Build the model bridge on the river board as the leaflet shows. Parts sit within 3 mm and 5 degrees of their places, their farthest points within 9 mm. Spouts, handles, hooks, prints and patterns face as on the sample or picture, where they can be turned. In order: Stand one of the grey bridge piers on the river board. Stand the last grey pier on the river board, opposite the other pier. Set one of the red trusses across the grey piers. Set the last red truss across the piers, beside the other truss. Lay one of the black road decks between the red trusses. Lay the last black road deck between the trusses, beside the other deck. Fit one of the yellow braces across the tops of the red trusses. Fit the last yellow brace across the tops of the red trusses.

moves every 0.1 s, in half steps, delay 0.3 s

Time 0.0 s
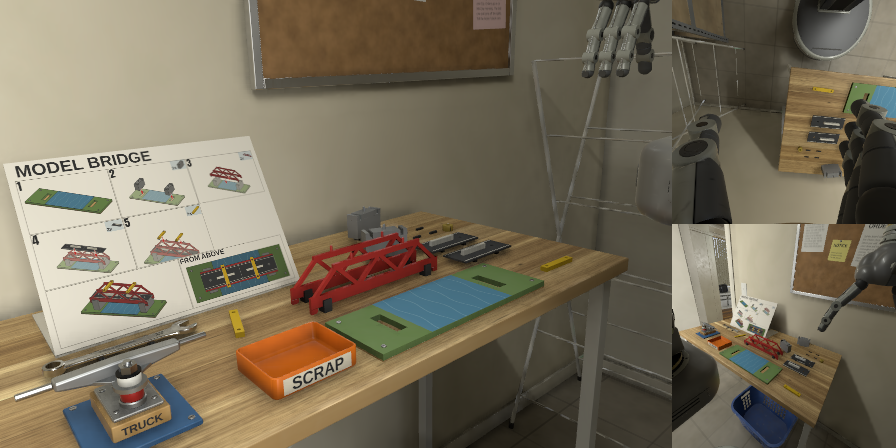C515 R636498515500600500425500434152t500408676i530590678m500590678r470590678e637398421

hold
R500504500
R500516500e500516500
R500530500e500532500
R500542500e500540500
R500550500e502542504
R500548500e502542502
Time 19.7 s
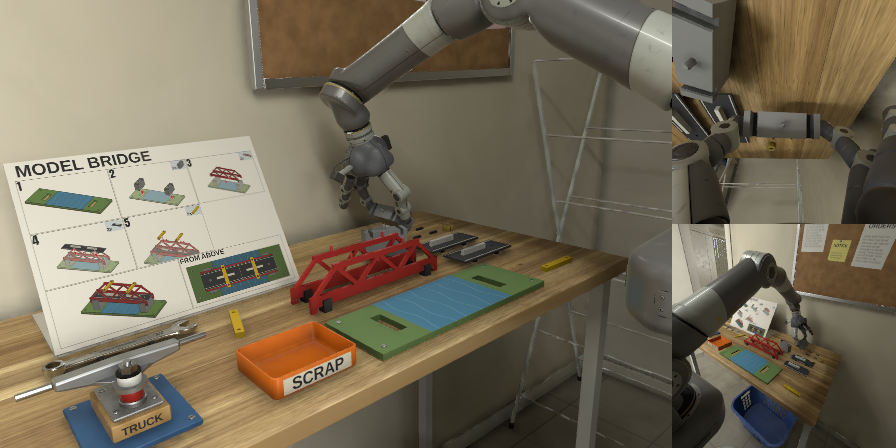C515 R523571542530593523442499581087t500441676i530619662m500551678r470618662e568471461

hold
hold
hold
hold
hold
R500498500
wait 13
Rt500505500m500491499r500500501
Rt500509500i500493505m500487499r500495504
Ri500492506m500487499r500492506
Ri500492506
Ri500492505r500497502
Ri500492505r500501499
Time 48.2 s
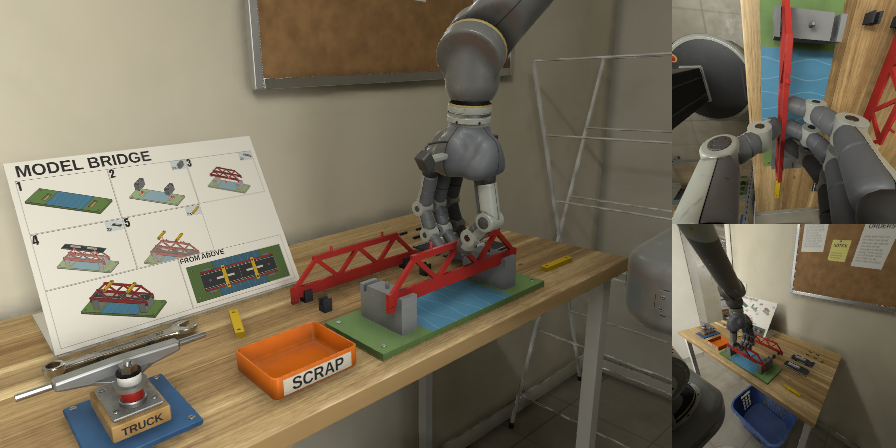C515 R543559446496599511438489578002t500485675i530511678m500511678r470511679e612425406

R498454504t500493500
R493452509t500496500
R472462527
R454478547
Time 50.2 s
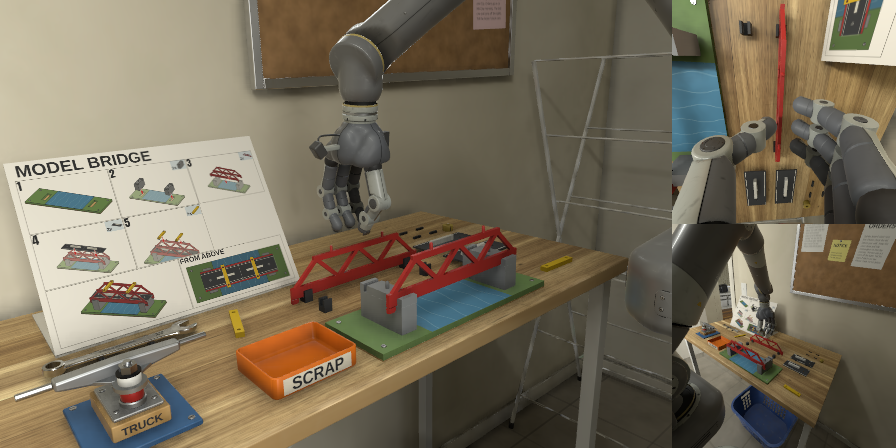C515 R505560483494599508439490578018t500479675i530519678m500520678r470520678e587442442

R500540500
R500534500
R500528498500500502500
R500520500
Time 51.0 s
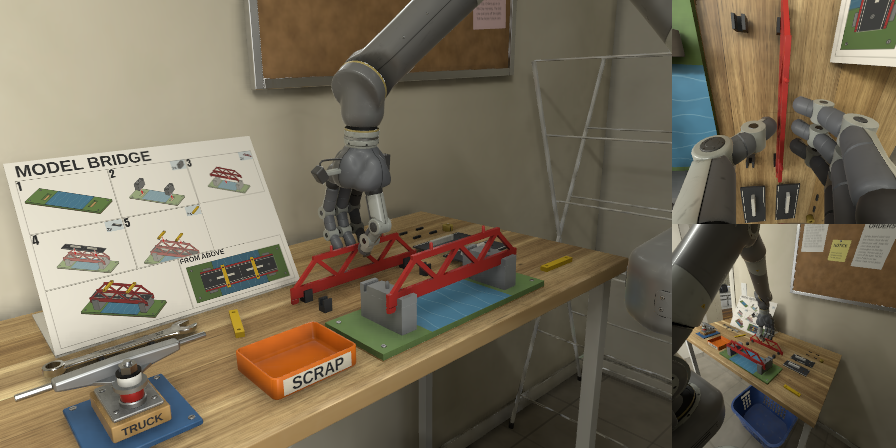C515 R505570483493599508439489578018t500479675i530519678m500520678r470520678e584445445

Rt500503500i500496500m500496500r500497500
Rt500504500i500495500r500496500
Rm500495500
Rt500504500i500495500m500495500r500496500
Rt500504500i500495500m500495500r500496500
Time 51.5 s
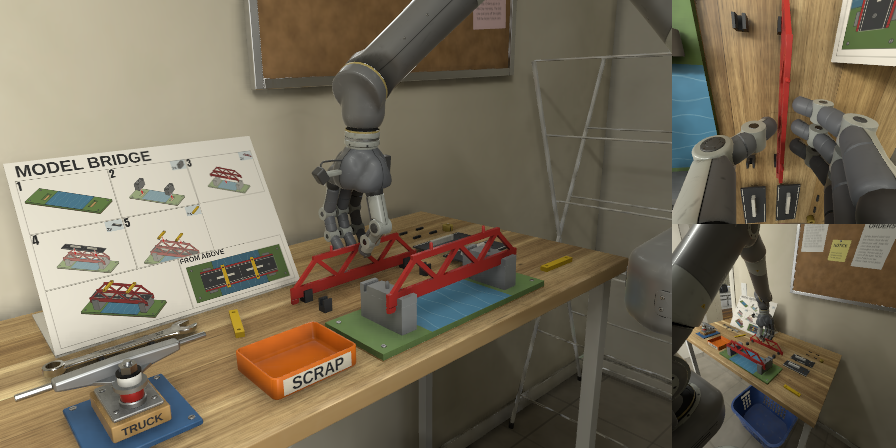C515 R506570483493599508439489578015t500480675i530518678m500518678r470519678e584445445

Ri500495500m500495500r500496500
Rt500504500i500495500m500495500r500496500
Rt500499500i500499500m500495500r500496500
Rt500499500m500500499r500496500
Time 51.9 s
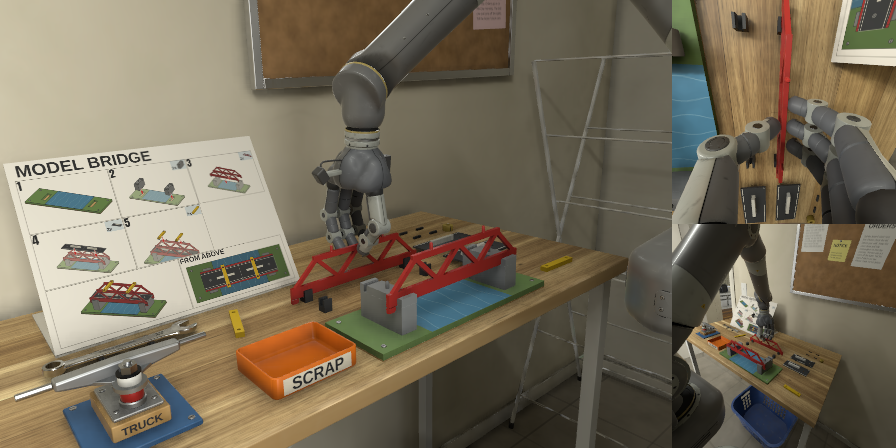C515 R506570483493599508439489578005t500484675i530512678m500513678r470514678e584445445

Ri500501499m500501499r500495500
Rt500505498i500496499m500497499r500499499
Rt500513495i500492498m500492498r500496498
Rt500521491i500489496m500488496r500493496
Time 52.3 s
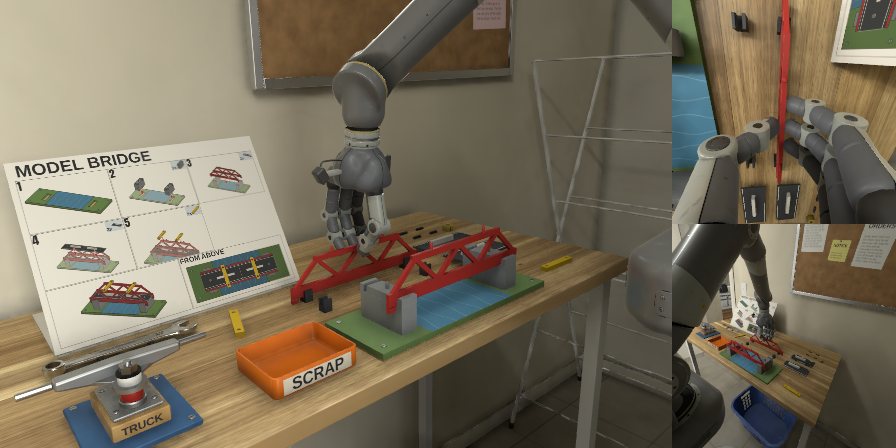C515 R506570483493599508439489578004t500483676i530511678m500510678r470510678e584445445

Rt500521491i500489496r500491496
R500500500i500489495m500489495
Rr500491496
hold
hold
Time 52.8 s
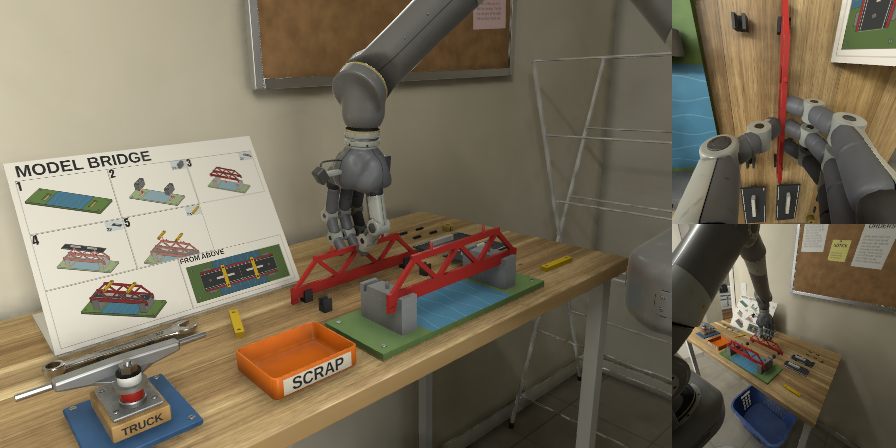C515 R506570483493599508439489578000t500486675i530509678m500509678r470509678e584445445

R500486500
R500470500
R500454500
R500440500500504500500
R502428500500512500500
R502422500500520500500
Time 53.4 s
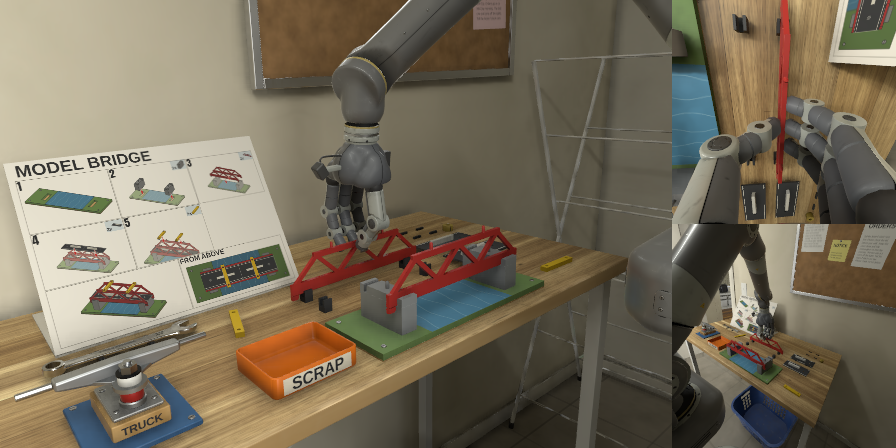C515 R505567483493599508439489578000t500486675i530509678m500509678r470510678e585444444

R504436498500532498500
R504460500498544498500e503492486
R504480500498552498500e497498492
R504492502500556500500
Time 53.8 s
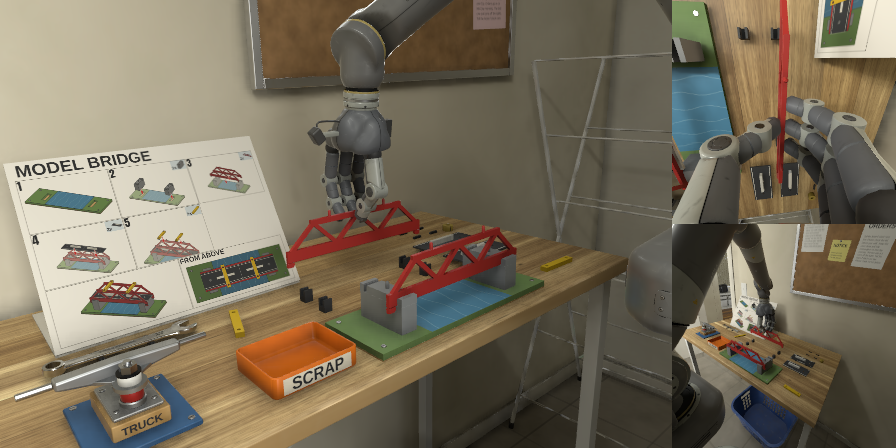C515 R506552483494599509446489583000t500486675i530509678m500509678r470510678e589439438

R504496500500556500500
R506498499500556500500
R506498499500556500500
R506498497498556500500
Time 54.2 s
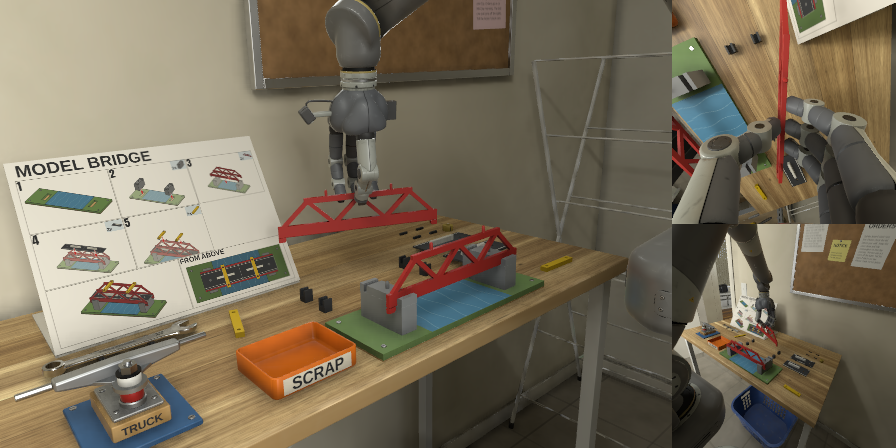C515 R507546483498599510481490598000t500486675i530509678m500509678r470510678e589438435

R508498495498556500500
R510498497500556500500
R512496495500554500500
R511496491500554500500
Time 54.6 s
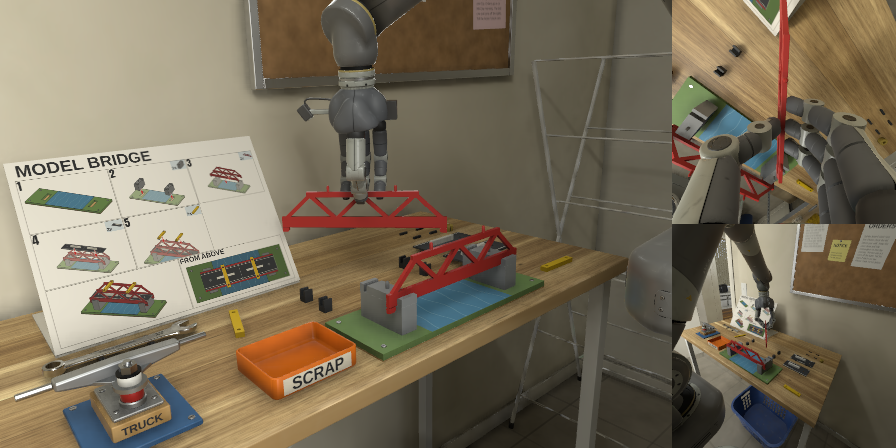C515 R508546482502600509524491597000t500486675i530509678m500509678r470510678e587438433

R513498489500556500500
R515498489500556500500
R519498486500556500500
R520498482498556500500
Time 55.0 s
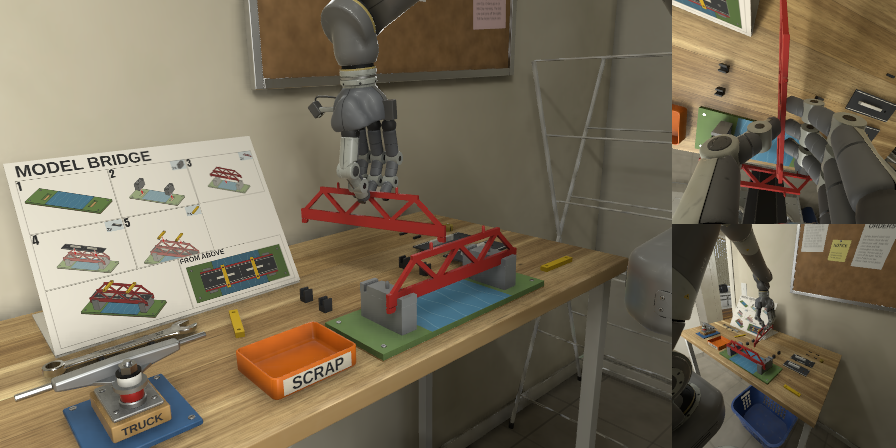C515 R511545481505600507562491578000t500486675i530509678m500509678r470510678e585437431

R520496480498556500500t500519491m500488494
R520496480500556500500
R524498478500556500500
R526498475500556500500
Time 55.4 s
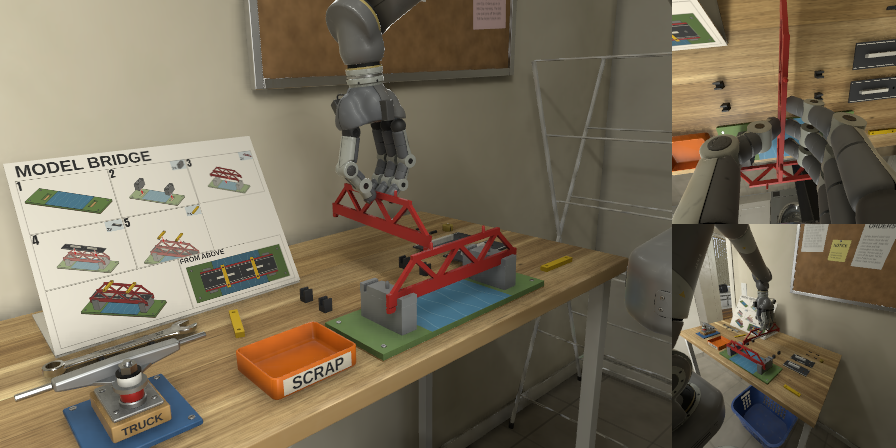C515 R515545478507600504589492544000t500486675i530509678m500509678r470510678e586436428

R528498473500556500500
R527498471500556500500
R527496471500556500500
R529496471500556500500
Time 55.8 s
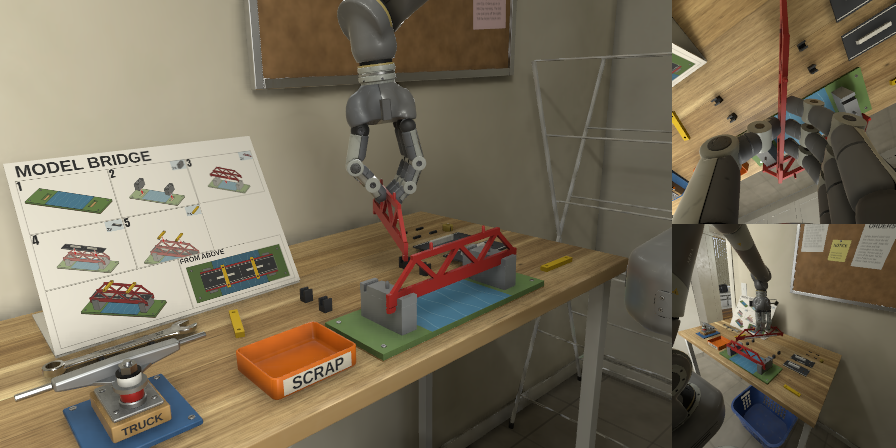C515 R520545473508600501600492503000t500486675i530509678m500509678r470510678e589433423

R529498471500556500500
R527498471500552500500
R522502478500540500500
R515504487500526500500
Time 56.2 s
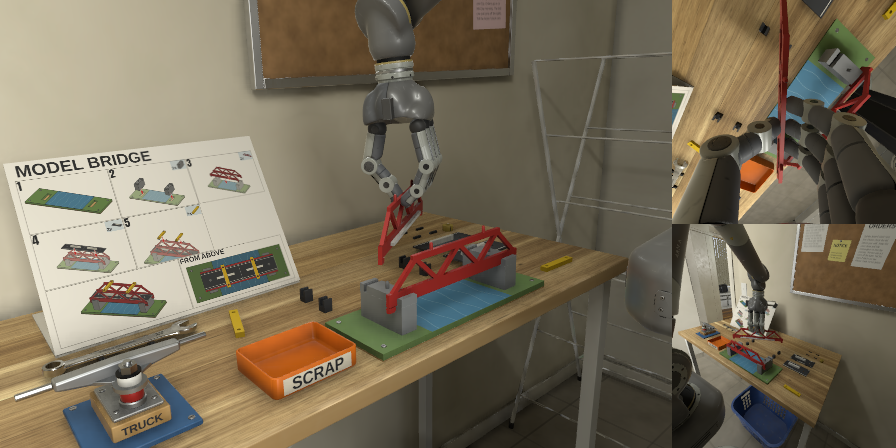C515 R526544466507600498591493460000t500486675i530509678m500509678r470510678e594430418

R509506491500520500500
R509506489498520500500
R509508489498518500500e496498482
R509514493500514500500e483500473
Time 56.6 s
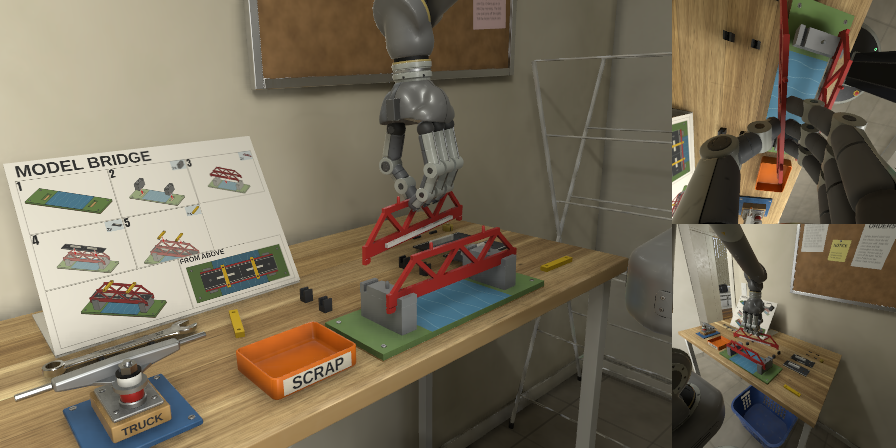C515 R531545462505600496575493434000t500486675i530509678m500509678r470510678e598428414

R505520493500510500500t500518492i500488495e479502474
R504522496500510500500e478502478
R504522498e481504486
R502522498502502500500
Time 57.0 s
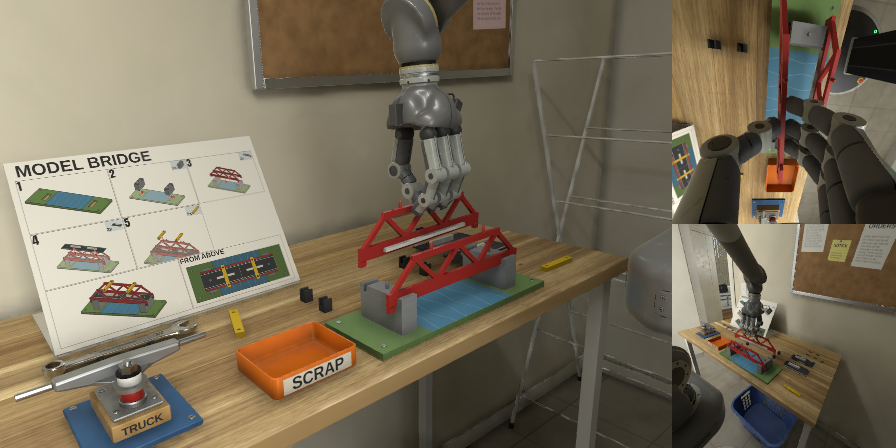C515 R533547460504600495565493424000t500486675i530509678m500509678r470510678e597428411

R500518500
hold
hold
R502498500
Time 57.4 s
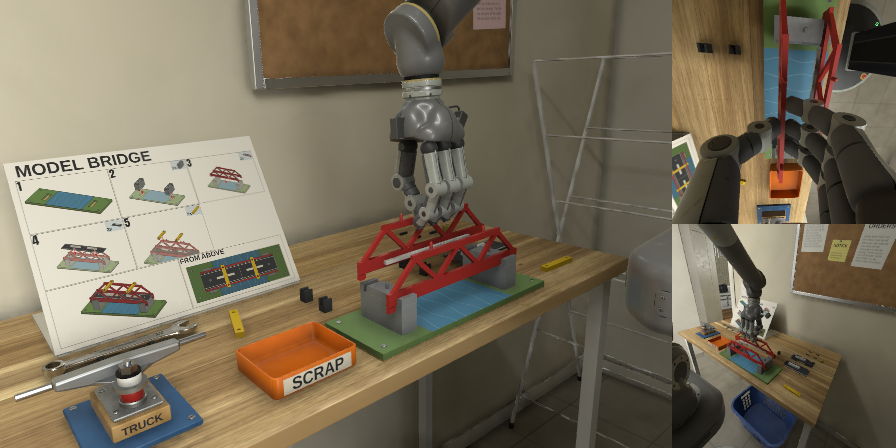C515 R533552459504600495561494421000t500485675i530508678m500509678r470510678e593429408

hold
hold
R498508500498502500500
R498514500498504498500
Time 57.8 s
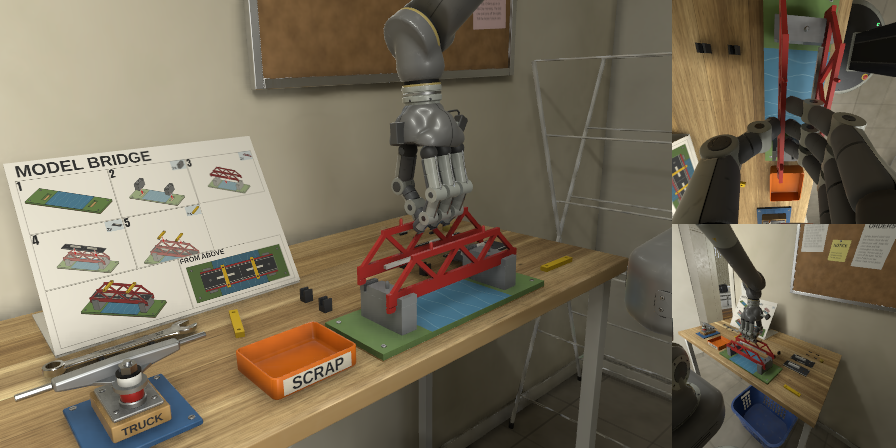C515 R533553459504600495561494421000t500485675i530508678m500509678r470510678e592429408

R498518502
R500518500
R502518500
R502516500
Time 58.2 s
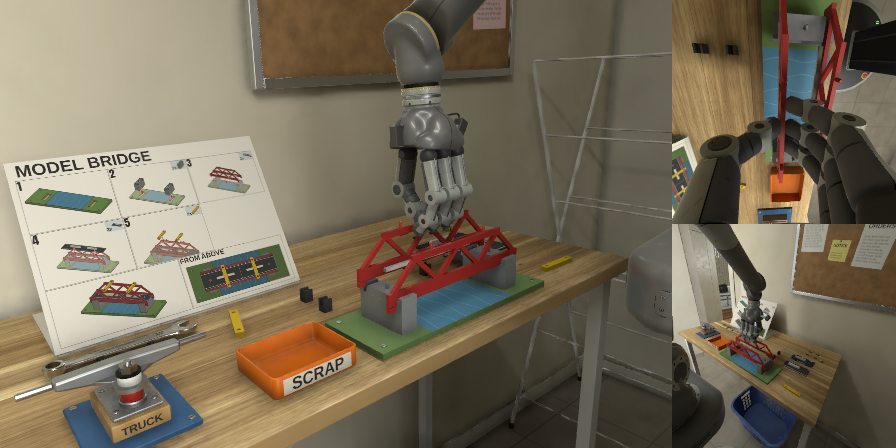C515 R533555459505600494560493420000t500485675i530508678m500509678r470510678e591430409

R502518502
R500518500
R500514500
hold
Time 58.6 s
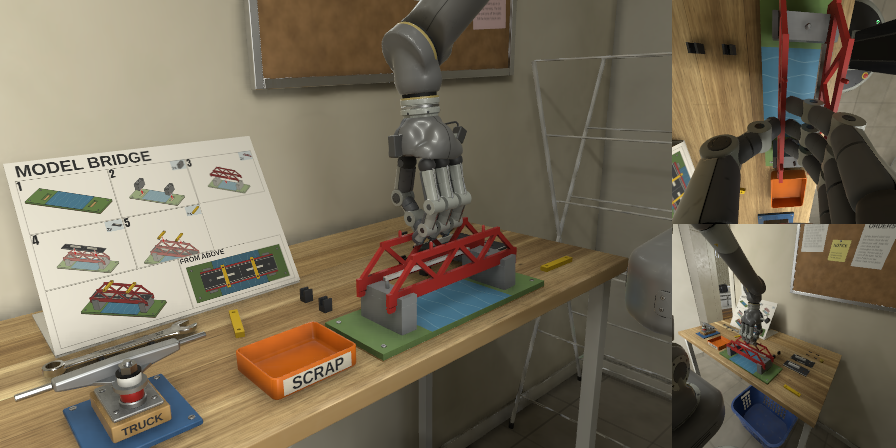C515 R533558459505600494560492420000t500486675i530508678m500509677r470510677e588431409

hold
Rt500519491i500490496m500489496
R502510500t500510496i500495498m500494498r500495498
R502504500t500500501i500499500m500499500r500499500
R502502500t500498500i500501500m500501500r500501500
R500502500t500497500i500503500m500503500r500503500
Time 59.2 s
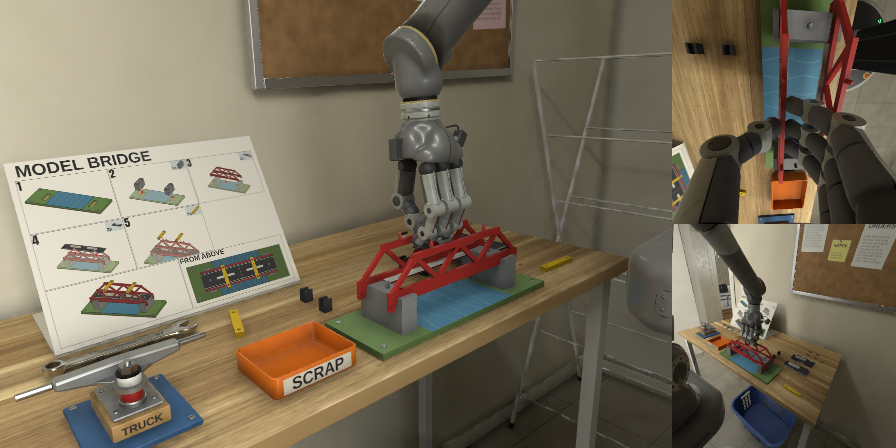C515 R533559459505600494560493420000t500486675i530508678m500509677r470510677e588431409

R500496500t500497500i500504500m500504500r500504500
R500484500t500494500i500510500m500508500r500508500
R502468500i500508500m500507500
R502456500t500497500
R500456500m500503500
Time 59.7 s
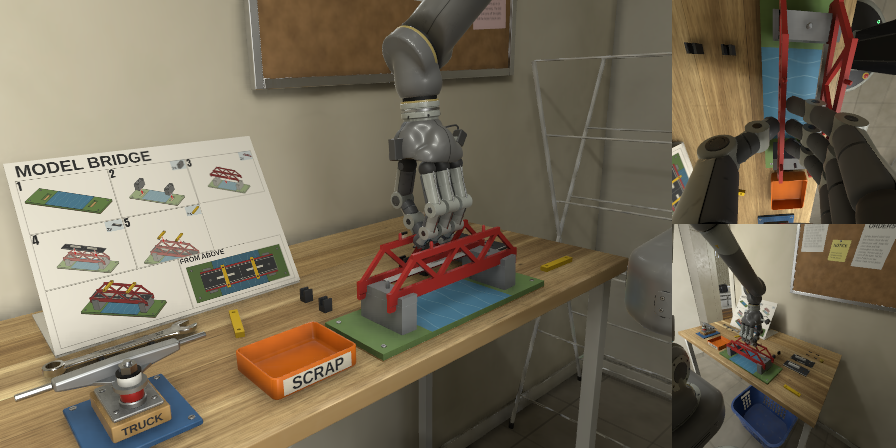C515 R533559459505600494560492420006t500482676i530511678m500512678r470512678e588431409

R498466500i500501500
R498480500
hold
hold
